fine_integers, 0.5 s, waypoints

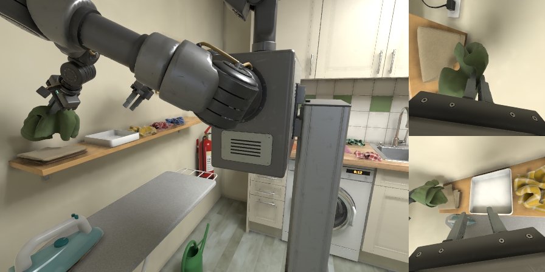R 660 -100 1360, 52 41 -74, 23 -91 -34, 45. L 735 190 1375, 82 -1 -57, 57 -1 82, 7. Base. Camera -75 643 1451, 42 -88 -23, -90 -43 -1
65985,-9990,136024,-25991,-1659,-8220,4548,73495,18972,137474,16508,16353,8526,692,0,0,0

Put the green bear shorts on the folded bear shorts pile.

65983,-10016,136044,-25990,-1660,-8219,4548,77358,16030,135863,16476,16950,8419,496,14,0,0
